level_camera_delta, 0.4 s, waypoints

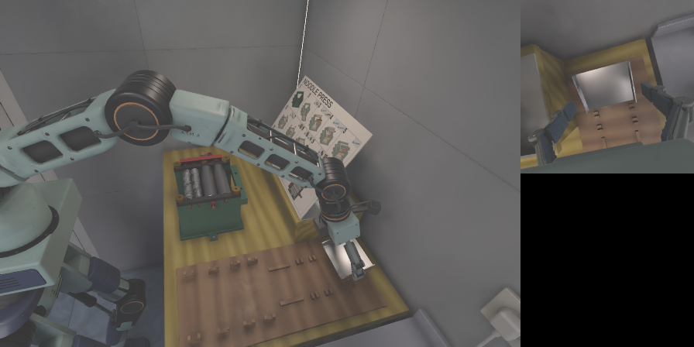R 240 601 443, 32 94 9, 28 0 -96, 134. Base. Camera 700, 3 62 79, 100 -4 0

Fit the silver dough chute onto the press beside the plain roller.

R506517502500500500500 B500500500
